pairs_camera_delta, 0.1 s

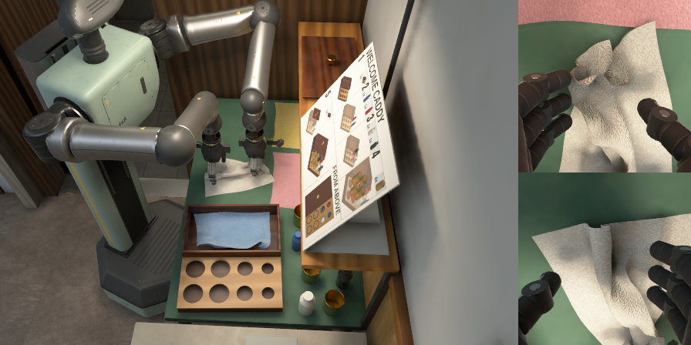R -152 -12 1548, 0 61 80, 6 -79 61, 79, tips 0 -49 145, 23 47 147, 0 47 147, -23 47 147. L -13 -33 1571, 1 57 82, -8 82 -56, 59, tips 0 39 145, 23 -37 146, 0 -38 147, -23 -38 147. Base. Camera 2065, 0 -62 -78

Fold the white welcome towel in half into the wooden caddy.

R: grip=+1 thumb thumb_x=+0 thumb_y=+0 thumb_z=+0 index index_x=+0 index_y=+1 index_z=+0 middle middle_x=+0 middle_y=+1 middle_z=+0 ring ring_x=+0 ring_y=+0 ring_z=+0 | L: position x=+0 y=-2 z=-3 grip=-1 thumb thumb_x=+0 thumb_y=+0 thumb_z=-1 index index_x=+0 index_y=+0 index_z=+0 middle middle_x=+0 middle_y=+0 middle_z=+0 ring ring_x=+0 ring_y=+0 ring_z=+0 | base forward=+0 left=+0 turn_left=+0.0
